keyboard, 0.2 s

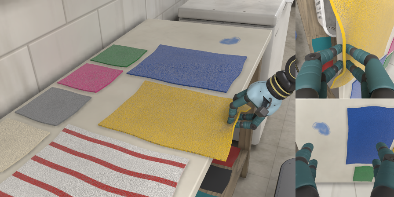R 253 256 1215, 0 100 0, -44 0 -90, 112, tips 19 -66 131, 19 66 131, -19 66 131, -19 -66 131. L 200 509 730, -57 76 30, -69 -65 33, 0, tips 19 4 131, 19 -9 131, -19 -9 132, -19 7 132. Camera 536, -3 51 86, 100 6 0

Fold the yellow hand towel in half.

L> a2 r4 w2 k2 q1 l8
